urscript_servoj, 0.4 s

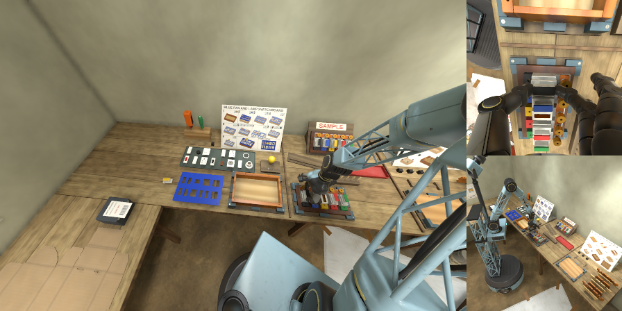R joints -7 27 8 132 -5 21 -9, 515 124 92, 0 3 -100, 88 47 1, 35, tips 0 -31 175, 30 96 176, 0 28 177, -30 94 177. Torso joints 539. Base. Head 35 52. Camera 1 247 864, 50 36 -79, 58 -82 0
servoj([-0.1266, 0.4771, 0.1385, 2.3049, -0.0942, 0.3595, -0.1562])
rq_move(196)
set_thumb([0.000, -0.031, 0.175])
set_index([0.030, 0.096, 0.176])
set_middle([0.000, 0.028, 0.177])
set_ring([-0.030, 0.094, 0.177])
set_torso([0.539])
set_base([0.000, 0.000, 0.0000])
set_head([0.6156, 0.9086])

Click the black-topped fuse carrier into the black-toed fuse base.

servoj([-0.1320, 0.4968, 0.1326, 2.3047, -0.0985, 0.3394, -0.1528])
rq_move(221)
set_thumb([0.000, -0.006, 0.166])
set_middle([0.000, -0.013, 0.159])
set_ring([-0.030, 0.095, 0.176])
set_base([0.000, 0.000, 0.0001])
set_head([0.6129, 0.9086])
